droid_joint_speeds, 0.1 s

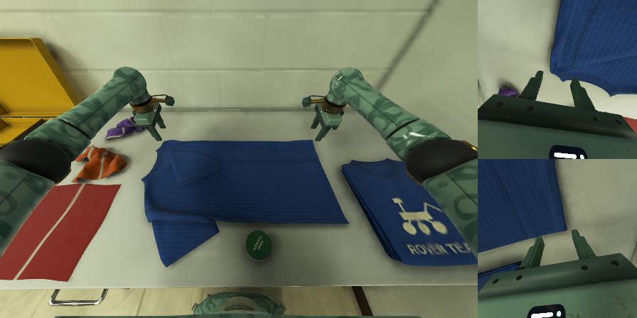R joints 82 30 -59 54 96 -107 -38, 675 -311 893, 16 -1 -99, 99 1 16, 55. L joints 82 30 -59 54 96 -108 -37, 675 313 896, 16 1 -99, -99 -1 -16, 55. Torso joints 269. Base. Head 0 49. Camera 174 0 1301, 66 0 -75, 0 -100 0

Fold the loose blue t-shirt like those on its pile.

[0.03, 0.47, -0.06, 0.93, 0.67, -0.59, 0.83, 0.50, 0.03, 0.46, -0.06, 0.91, 0.67, -0.58, 0.77, 0.50, 0.001, 0.000, 0.000, 0.00, 0.00, 0.00]
